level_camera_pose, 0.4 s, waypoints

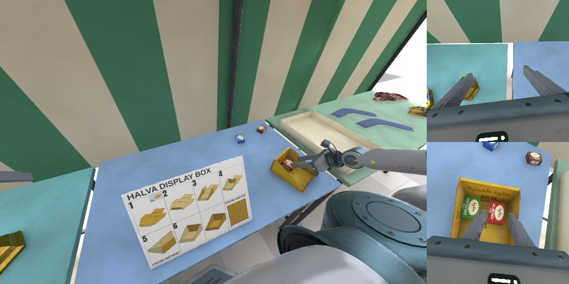R 454 595 503, -32 76 57, 80 -11 60, 56. L -604 354 202, -36 76 54, 83 0 55, 128. Base. Head -27 42. Camera 668, 0 67 74, 100 0 0
R613649376468576557580489560056 L349588301464576554583500555128 B500500500 E500500

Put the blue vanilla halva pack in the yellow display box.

R611634377469576557580489558061 L349589301464576554583500555128
